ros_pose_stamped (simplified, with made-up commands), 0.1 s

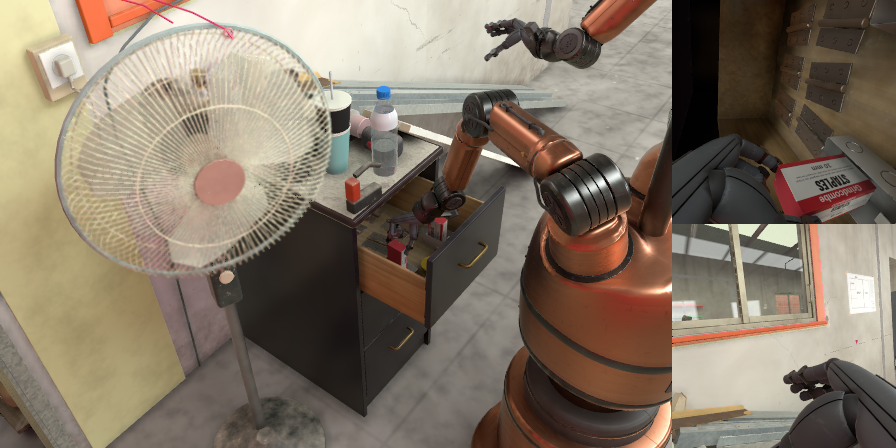R 486 -77 620, 73 50 -45, 66 -70 29, 81, tips 13 -10 103, 18 89 104, 3 90 105, -11 90 102. L 524 165 107, -16 49 -86, -97 -24 5, 29, tips 14 -11 105, 13 -67 105, 5 -38 53, -9 -36 47. Camera -425 976 1245, 64 -42 -64, -59 -80 -7
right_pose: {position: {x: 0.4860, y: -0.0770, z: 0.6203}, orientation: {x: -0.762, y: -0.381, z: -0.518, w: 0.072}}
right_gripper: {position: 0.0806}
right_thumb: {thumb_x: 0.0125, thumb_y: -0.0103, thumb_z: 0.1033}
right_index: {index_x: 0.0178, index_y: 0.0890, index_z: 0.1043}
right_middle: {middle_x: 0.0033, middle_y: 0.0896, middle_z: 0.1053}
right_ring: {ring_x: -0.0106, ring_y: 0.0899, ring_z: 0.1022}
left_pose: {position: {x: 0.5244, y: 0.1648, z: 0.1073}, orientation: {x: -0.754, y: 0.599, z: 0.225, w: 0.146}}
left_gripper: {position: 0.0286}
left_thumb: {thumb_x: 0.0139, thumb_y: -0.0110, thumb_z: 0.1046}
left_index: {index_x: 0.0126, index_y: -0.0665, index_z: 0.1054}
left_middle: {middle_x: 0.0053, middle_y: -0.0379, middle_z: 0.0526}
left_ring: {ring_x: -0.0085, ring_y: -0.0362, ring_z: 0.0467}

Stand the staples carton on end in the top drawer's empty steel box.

right_pose: {position: {x: 0.4859, y: -0.0771, z: 0.6204}, orientation: {x: -0.762, y: -0.381, z: -0.518, w: 0.072}}
left_pose: {position: {x: 0.5247, y: 0.1648, z: 0.0919}, orientation: {x: -0.754, y: 0.600, z: 0.224, w: 0.147}}
left_gripper: {position: 0.0137}
left_thumb: {thumb_x: 0.0135, thumb_y: -0.0250, thumb_z: 0.1026}
left_index: {index_x: 0.0135, index_y: -0.0520, index_z: 0.1025}
left_middle: {middle_x: 0.0053, middle_y: -0.0380, middle_z: 0.0522}
left_ring: {ring_x: -0.0085, ring_y: -0.0362, ring_z: 0.0466}
